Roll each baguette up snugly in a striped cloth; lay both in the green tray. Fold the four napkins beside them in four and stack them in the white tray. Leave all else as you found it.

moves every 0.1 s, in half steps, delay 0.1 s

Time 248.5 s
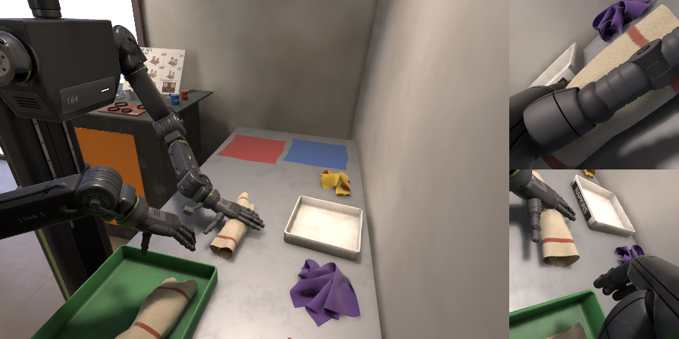C528 R455613368501600500594499534081t512489603i518588605m503590605r490591602l477587586e361580347 L489647420526596493407527525081t602499526i523379581m504371585r486380584l468397571e425591496

hold
hold
L501508505
L501504505
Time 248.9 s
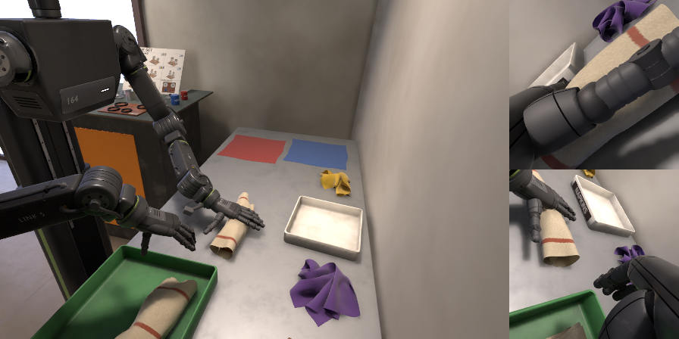C528 R455613368501600500594499534081t512489603i518588605m503590605r490591602l477587586e361579347 L489647420526596493407527525081t602499526i523379581m504371585r486380584l468397571e425591496

L500496507
L500488512
L496474523500502500500
L493462535
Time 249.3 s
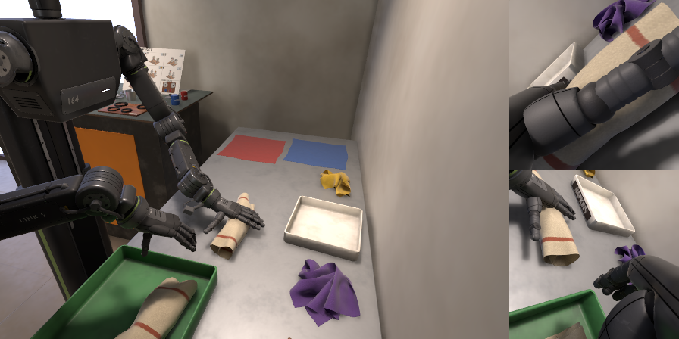C528 R455614368500600500594499534081t512489603i518588605m503590605r490591602l477587586e361580347 L490647421525596493407526525081t602499526i523379581m504371585r486380584l468397572e425591497

L487454553499504497500
L484452570499506497500e500492586
L482450585498506496500e498486601
L481450596498508496500
